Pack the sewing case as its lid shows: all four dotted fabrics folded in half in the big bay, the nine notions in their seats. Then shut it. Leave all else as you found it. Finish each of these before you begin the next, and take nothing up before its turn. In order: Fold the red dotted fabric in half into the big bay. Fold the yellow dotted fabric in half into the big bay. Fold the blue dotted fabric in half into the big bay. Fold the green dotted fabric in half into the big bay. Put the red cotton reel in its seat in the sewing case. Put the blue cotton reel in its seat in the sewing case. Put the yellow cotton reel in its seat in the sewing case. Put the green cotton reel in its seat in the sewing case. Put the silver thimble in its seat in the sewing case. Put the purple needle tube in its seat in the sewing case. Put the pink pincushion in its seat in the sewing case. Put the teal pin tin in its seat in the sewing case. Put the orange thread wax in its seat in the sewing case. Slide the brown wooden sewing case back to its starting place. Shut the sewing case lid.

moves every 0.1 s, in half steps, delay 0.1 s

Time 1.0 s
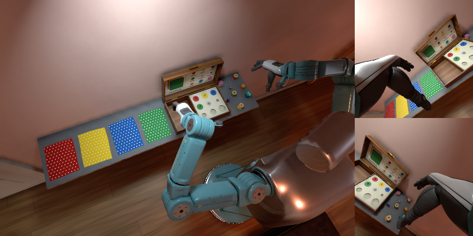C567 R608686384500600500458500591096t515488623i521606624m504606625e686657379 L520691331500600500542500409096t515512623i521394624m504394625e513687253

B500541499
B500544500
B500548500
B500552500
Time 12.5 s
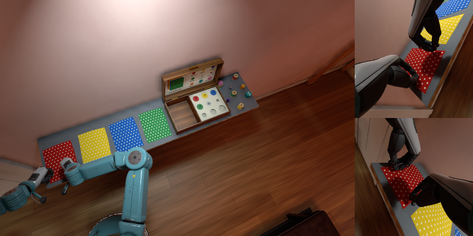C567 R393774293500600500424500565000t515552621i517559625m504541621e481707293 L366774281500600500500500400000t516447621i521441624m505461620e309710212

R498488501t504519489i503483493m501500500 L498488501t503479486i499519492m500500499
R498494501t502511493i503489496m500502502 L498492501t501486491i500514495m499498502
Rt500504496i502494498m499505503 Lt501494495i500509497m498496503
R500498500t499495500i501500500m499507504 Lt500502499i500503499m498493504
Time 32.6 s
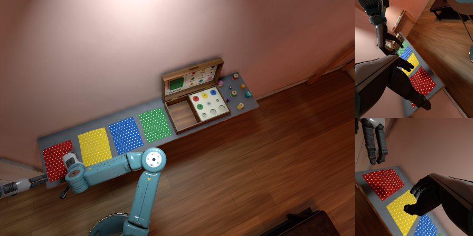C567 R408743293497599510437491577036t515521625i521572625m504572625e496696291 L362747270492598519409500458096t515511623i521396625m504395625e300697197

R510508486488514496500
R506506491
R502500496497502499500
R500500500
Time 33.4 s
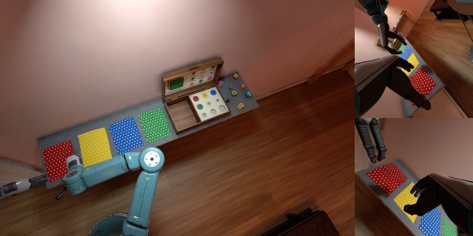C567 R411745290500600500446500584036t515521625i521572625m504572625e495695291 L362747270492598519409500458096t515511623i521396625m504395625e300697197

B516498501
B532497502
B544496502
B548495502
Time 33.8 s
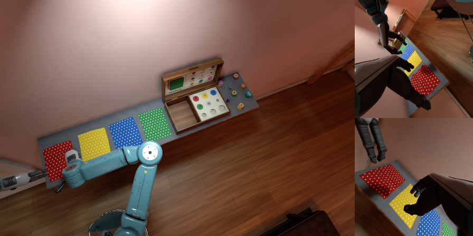C567 R407745298500600500446500584036t515521625i521572625m504572625e492695298 L359747278491598519409500458096t515511623i521396625m504395625e297697203

B542496502
B530497502
B513499501
hold
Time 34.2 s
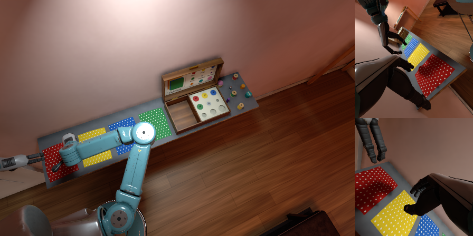C567 R401745315500600499445500584036t515521625i521572625m504572625e485695317 L352748295492598519409500458096t515511623i521396625m504395625e291697220

hold
hold
hold
hold
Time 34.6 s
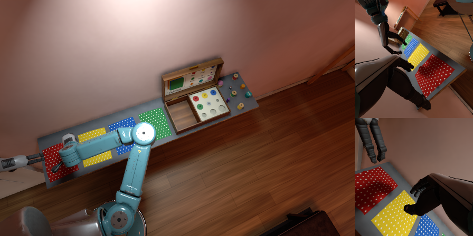C567 R401745314500600500445500584036t515521625i521572625m504572625e485695316 L353747294492598519409500458096t515511623i521396625m504395625e291697220

hold
hold
hold
hold
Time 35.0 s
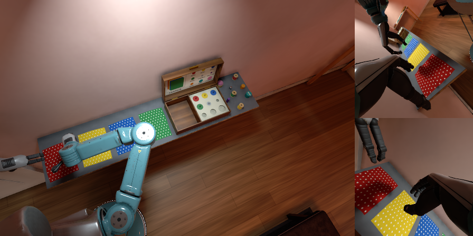C567 R401745314500600500445500584036t515521625i521572625m504572625e485695316 L353747294491598519409500458096t515511623i521396625m504395625e291697220

Li498500500m500512501
Lt500501500i496499500m500542487
Li495499499m501556463
Li496499499m502542455
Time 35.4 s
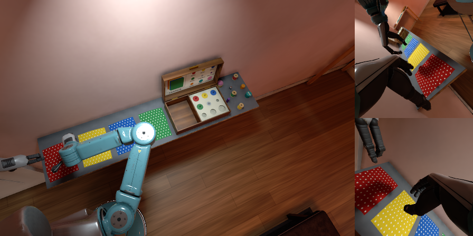C567 R401745314500600500445500584036t515521625i521572625m504572625e485695316 L353747294491598519409500458080t515512623i518396625m504439610e291697220

Lm502518468
Lm501504487
Lm500502493
Lm500500495
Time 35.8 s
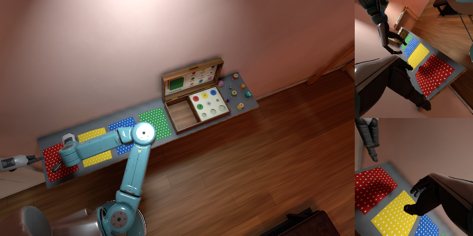C567 R401745314500600500445500584036t515521625i521572625m504572625e485695316 L353747294491598519409500458070t515512623i515398625m506456578e291697220

hold
Ri500501501
Rt500493501i499509502m500493497
Rt500482501i497520501m501478480
Rt500472499i495524499m502472460
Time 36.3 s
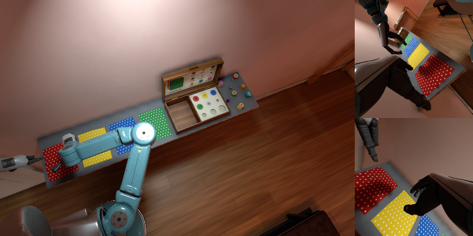C567 R401745314500600500445500584040t515517625i521578627m504567623e485695316 L353747294491598519409500458070t515512623i515398625m506456574e291697220

Rt500474497i495523496m502481460
Ri497514497m501495473
Rm501500488
Rm500500495
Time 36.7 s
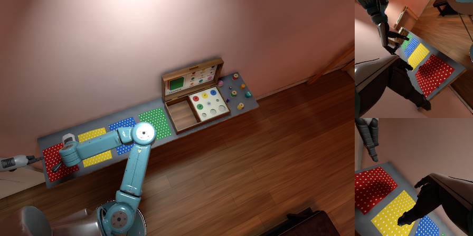C567 R401745314500600500445500584070t515489623i516605624m506544578e485695316 L353747294491598519409500458070t515512623i515398625m506456574e291697220

Rm500500497
hold
hold
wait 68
R496500498t500506502i500494502 L500500500500506500500t500495501i500501500
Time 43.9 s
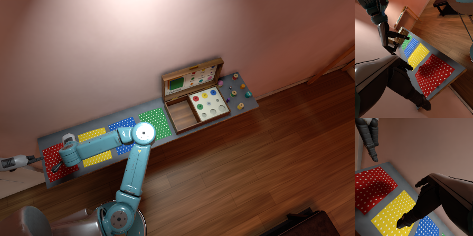C567 R401745314500600500445500584072t515488623i516606624m506544574e485695316 L353747294491598519409500458070t515512623i515398625m506456574e291697220

R491500497t500513502i500487502 L500500500501514502500t500489501i500507500
R485502495t500516501i500484501 L500502500504522502500t500485501i500510500
R482504495i500488500 L500504500504526502500t500487500i500509499
R481508496t500509500i500490500 L500506500504528502500t500489500i500510500
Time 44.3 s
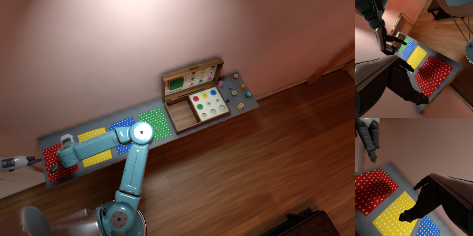C567 R399745313500600500445500584048t515504625i516589625m506544574e482696317 L353748294493597522404500471049t515497625i515409625m506456574e291699221

R481510496t500511500i500488500 L500508500503530501500t500488500i500512500
R483510497500502500500t500513500i500489500 L502508499501530502500t500487500i500512500
R482512495t500511500i500490500 L503510501501530502500t500489500i500511500
R482514495t500508500 L503512501503530501500t500498500i500504500
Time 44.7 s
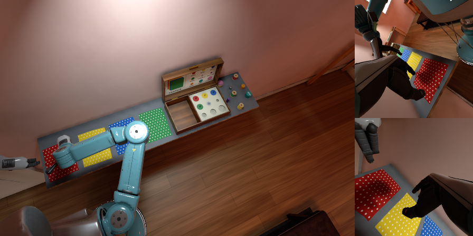C567 R395747312500600500446500584028t515517625i516575626m506544574e477697317 L353749294497597525400499492028t515482625i515423626m506456574e293702223

R483516497t500502499i500495499 L501514502503528501500t501486497i501515497m500500497
R484518498t501512497i501484496m500500498 L501514502503528501500t500499500i500502500m500501500
R483518497500502500500t500500499i500498500m500500501 L502516503503530501500t500495499i500506499e509508518
R485520495t500507499i500495499m500500499 L504518502502530499500t499504501i499495501m500500502
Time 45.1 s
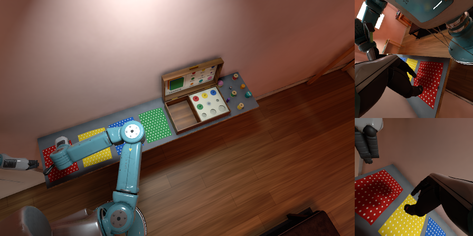C567 R391751311500600500447500585014t516525623i516564624m506544573e473699318 L354752294503596527401499514018t516477624i516431625m506457574e294705227

R486520497t499496502i499508502m500500501 L502518503502528499500
R486522497 L502518503502528499500
R486522497500502500500 L504518502502530499500
R484524498t500498500 L504520502502530499500
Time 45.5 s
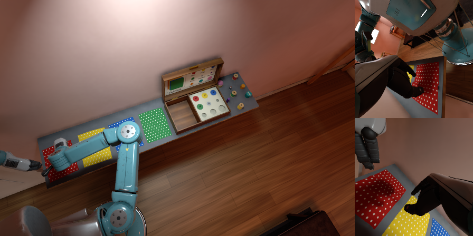C567 R388756311500600500447500585021t515522625i515571626m506544574e469702318 L355756295510596527406500534022t515479624i515427625m506457575e297708231

R486524500e483508499 L504522502500528500500
R487524499 L504522502500528500500
R487524499501502502500 L504524502502530499500
R487528499 L503526505502530499500
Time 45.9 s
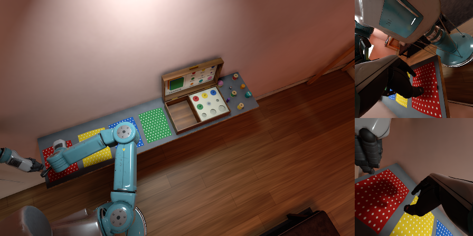C567 R385761311500600500448500585022t515521625i515572626m506544574e466704318 L356761295516596525416500554022t515479624i515427625m506457575e301711236

R487532499 L506530508501532497500e526510533
R487538499503502501500 L507536510501534497500
R488542500 L506542513499532498500
R491538501503502501500 L504540509499524498500
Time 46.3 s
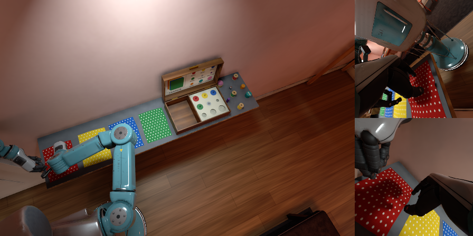C567 R383768310500600501449499586022t515521625i515572626m506544574e463709317 L357768297523595520431502572022t515479624i515427625m506457575e307714243

R496534501501502502500 L503534505500514500500
R499528498e495512496 L501530502500506500500
R499526498 L500526500500502500500
R500522500 L500522500
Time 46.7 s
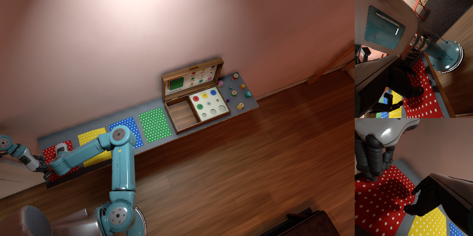C567 R382774310499600502450498587022t515521625i515572626m506544574e462712317 L358774297525595518436503576022t515479624i515427625m506457575e310717245

R500520500 L500520500
R500514500 L500514500
R500508500 L500508500
hold
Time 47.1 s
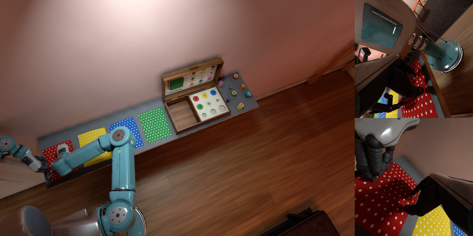C567 R382778310499600502450498587022t515521625i515572626m506544574e461714316 L358778297525595518436502577022t515479624i515427625m506457575e311719245

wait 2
R500502500 L500500500
L500502500
R500504500 L500506500
R500506500 L500506500
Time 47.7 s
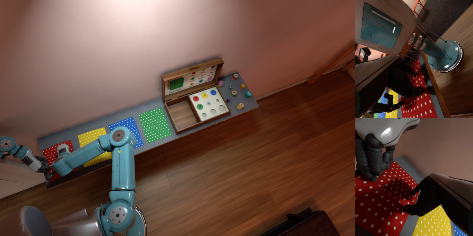C567 R382778310499600502450498587022t515521625i515572626m506544574e461715316 L358778297525595518436502577022t515479624i515427625m506457575e311720245

R500508500 L500506500
R500506500 L500506500
R500506500 L500506500
R500508500 L500506500
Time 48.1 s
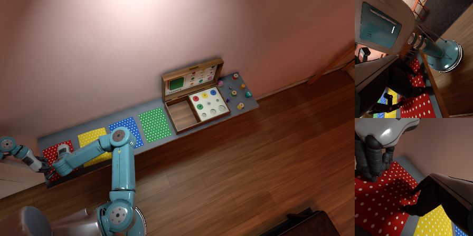C567 R382779310499600502450498587022t514521624i515572626m506544574e461715316 L358779297525595518436502577022t515479624i515427625m506457575e311720245

hold
hold
Rt501506500i500494500 Lt501494500i500505500
hold
Ri500493500 Li500505500
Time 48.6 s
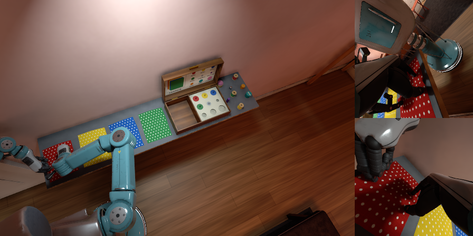C567 R382779310499600501450498587019t514522625i515568626m506544574e461715316 L358779297525595519436502576019t514477625i515431625m506457575e311720245

Rt501501500i500493500 Lt501494500i500505500
Rt501500500i500493500 Li500505500
Ri500492500 Lt501494500i500505500
Ri501492499 Lt501493500i500505500
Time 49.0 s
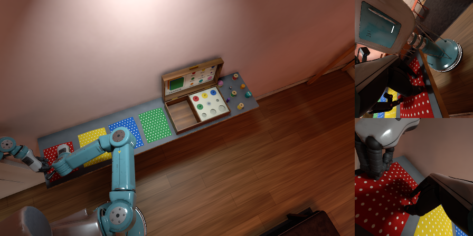C567 R382779310499600501450498587017t514521625i515561627m506544574e461715316 L358779298525595519436502576013t514475625i515436625m506457575e311720245

R503508501i501491499 Li500505500
Ri501491499 Lt501493499i500505500
Ri501494499 Lt502492499i501506500
Ri501494499 Li501506500
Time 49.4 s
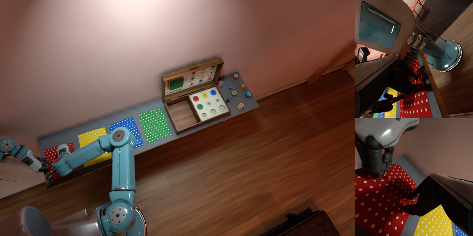C567 R382779310499600501450498587012t514521625i517552626m506544574e461715316 L358779297525595519436502577004t514468625i516442626m506457575e311720245

Rt501507499i501495498 Lt501495500i501506500
Rt502517497i502487495m500500498 Lt500496500i501507499
Rt503526493i504480490m500500497 Lt500496500i501508498
Rt503526492i504480490m500500497 Lt500495500i501507498
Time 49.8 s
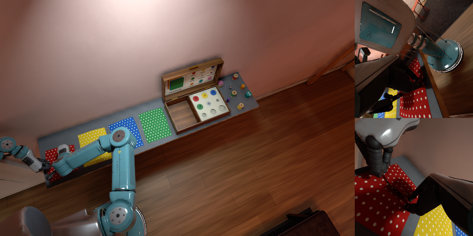C567 R382779310499600501450498587000t515529624i518543623m506544572e461715316 L358779297525595518436502577000t515463624i516448626m506457575e311720245

Rt503524492i504482490m500500497 Lt501495500
Rt503526491i504480488m500500497 Lt501495498i501507498m500500499
Rt503527491m500500497 Lt502484494i503518493m500500497
Rt503527491m500500497 Lt503475489i505527487
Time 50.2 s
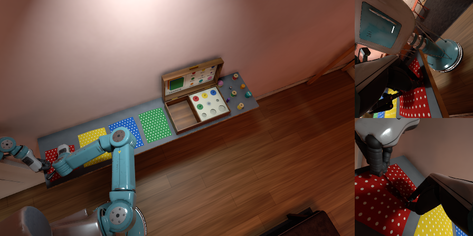C567 R382779310499600501450498587000t515529624i518543623m506544568e461715316 L358779297525595518436502577000t515462625i518448626m506456573e311720245

Rt503527491m500500497 Lt503472488i504529485m500500497
Rt503527490m500500497 Lm500500497
Rm500500497 Lm500500497
Rt503527490m500501498 Lm500500497
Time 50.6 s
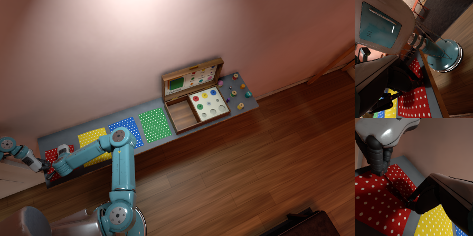C567 R382779310499600501450498586000t515530624i518543623m506544564e461715316 L358779297525595518436502577000t515462625i517449626m506456569e311720245

Rm500501498 Lm500500497
Lm500500497
Lm500500497
Lm500500497
hold
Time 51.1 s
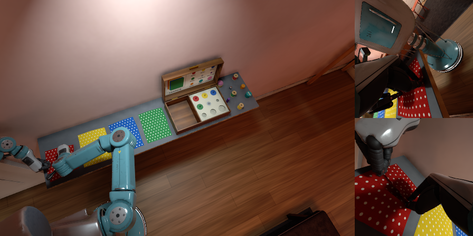C567 R382779310499600501450498587000t515530624i518543623m506545563e461715316 L358779297525595518436502577000t515462625i517449626m506456566e311720245

Lm500499498
hold
Lm500499499
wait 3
R501502502 L498502501
R501496502 L498496501
R499488503 L498488501
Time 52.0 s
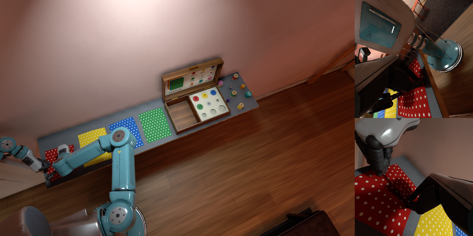C567 R382779310499600501450498587000t515530624i518543623m506545563e461715316 L358779297525595518436502577000t515462625i517449626m506455563e311720245

R501480502 L500480500t503475490i504525488
R500478500 L502478499t502483494i503518493
R500478500 L500480500t502486495i502515494
R500478500e499482503 L500480500e496484501
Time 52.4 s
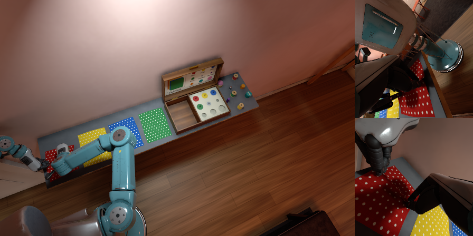C567 R382775310499600502450498587000t514530624i518543623m506545563e462713316 L358775297525595518436502577000t514462625i516448626m506455563e310718245

R500480500 L500478500
R500480500 L500478500
R500480500 L500480500
R500484500 L500484500
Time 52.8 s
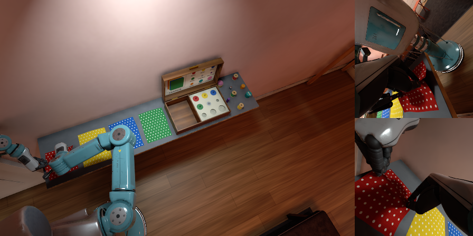C567 R382771310499600502450498587000t514530624i518543623m506545563e462710317 L358771297525595518436502577000t514462625i517448626m506455563e310715245

R500488500 L500488500
hold
hold
hold
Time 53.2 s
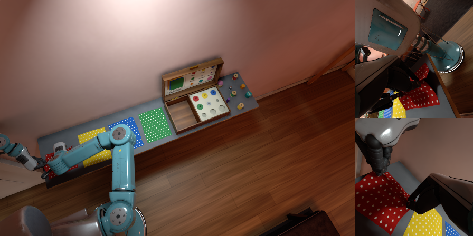C567 R382769310499600502450498587000t514530624i518543623m506545563e462709317 L358769297525595518436502577000t514462625i517448626m506455563e309715245

R500488500 L500488500
R501476497499500498500 L500476500
R501464497 L500462500501500502500
R501460497497500499500 L502458499
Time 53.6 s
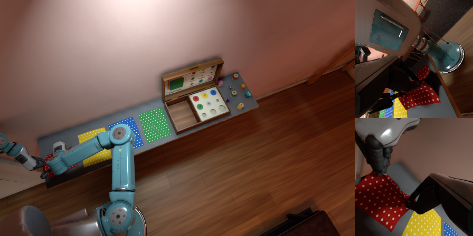C567 R382765310500600501450499587000t514530624i518543623m506545563e462707317 L358765297525595518436502577000t514462625i517448626m506455563e309713245

R500458500497500499500e501470502 L501458497503500501500
R500462500 L502460496
R498464501499496498500 L504464495501498502500e492476496
R499470503501490497500 L506470494499492503500e490476492
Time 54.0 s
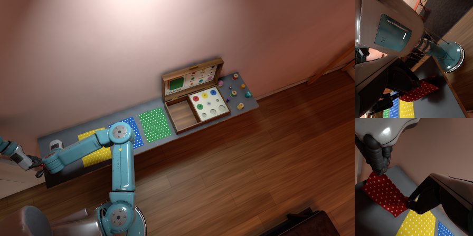C567 R382757310500600500450500586000t514530624i518543623m506545563e463702317 L358757297524595520435501576000t514462625i517448626m506455563e307709244

R497474509503480498500 L509474489498480504500
R493476512503470498500 L514476486495470503500
R492478513502466496500 L516478485495466503500
R493480514504466495500 L517480486495466503500
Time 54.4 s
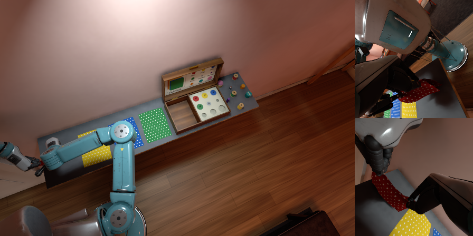C567 R382752311501600502439500579000t514530624i518543623m506545563e465699318 L360752295519596521426500568000t514462625i517448626m506455563e305706241

R491480511504466495500 L517480486495466503500
R491480508503468498500 L517480489494468502500
R491480508503468498500 L518480491494470502500e488480486
R491484508503468498500e509486499 L518482491494470502500e491478487
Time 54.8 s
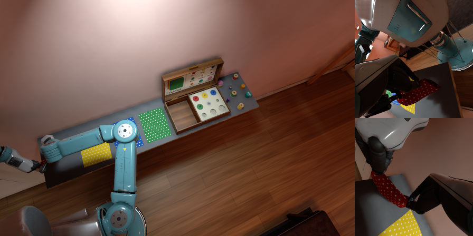C567 R380747314504600505420500560000t514531624i518543623m506545563e469696318 L364747292511597521411500545000t515462625i517448626m506455563e301702237

R490484507503470498500 L518484491494470502500
R490484507503470498500 L521484491496470501500
R489486505504470499500 L520486494496470501500
R489488505504470499500 L520486494494470502500
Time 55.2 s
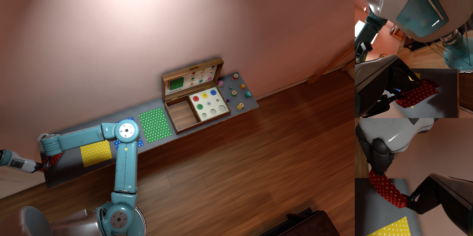C567 R378744316504600509408500540000t514531624i518543623m506545563e470694317 L368743290505598519403500524000t515462625i517448626m506455563e299699234

R489488502504468499500 L520488494494470502500
R489488502504468499500 L521488496493470500500t502485495i503517494
R488488500504470499500 L519488497494470499500t502486495i503515494e501476497
R488490500504470499500 L521490498494470499500e501474497
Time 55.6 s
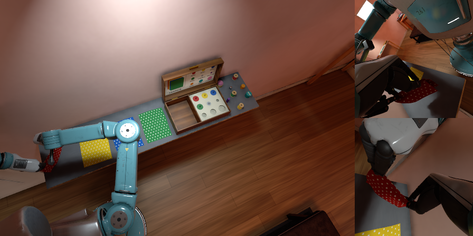C567 R375741316502599513402500518000t513531624i518543623m506545563e470694317 L372741289500599515400500503000t515462625i517448626m506455563e299694234

R489492498504468499500 L521492498494470499500t501486495
R491494497504468499500 L522492500494472499500
R489494498504470499500 L520492501494470499500t500484494i499518492
R489494498506470501500 L520494501494470499500t501481493i500520491
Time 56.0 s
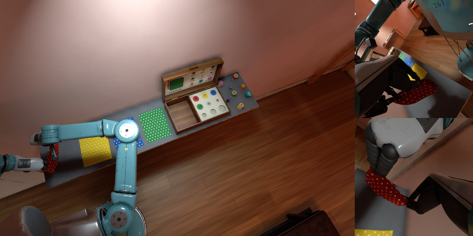C567 R373739316499599516400500496000t513531624i518542623m506545563e469695318 L376739289498599511402500481000t516462625i520448626m506455563e300690234

R489494495506468501500 L520496501493470497500t501479492i500523490
R489496495506468501500e490500499 L521496503493470497500t501476490i501525488
R491498494506470501500 L519496504493470497500t503478491i504523489
R493498493506470501500 L518498505496470498500t502485495i502515494e513468506
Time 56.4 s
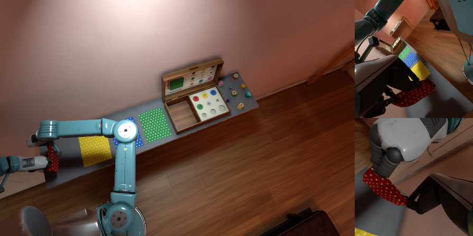C567 R370738315494598519404500473000t513532624i518542622m506545563e467695317 L380738289498600506408500460000t514462625i517449626m506455563e302685236

R493500493503474501500 L515498505496476498500t503486495i503515494e509474503
R494500494501482502500 L512498504496482498500t503485495i503516494
R496500498501490502500 L506500501499490498500t503486495i503515494
Lt501485495i501517493
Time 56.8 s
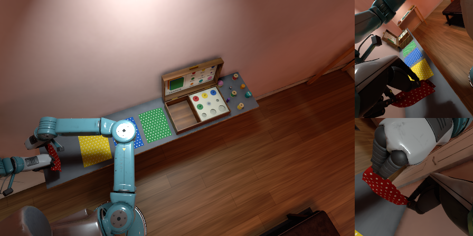C567 R369738313490597520409500458000t512532624i518542622m506545563e465697317 L383738290498600503416500446000t515462625i519448626m506455563e304682237

Lt501481493i501519492
Lt502477492i501521490
Lt502475491i502524489
Lt503473489i504527487
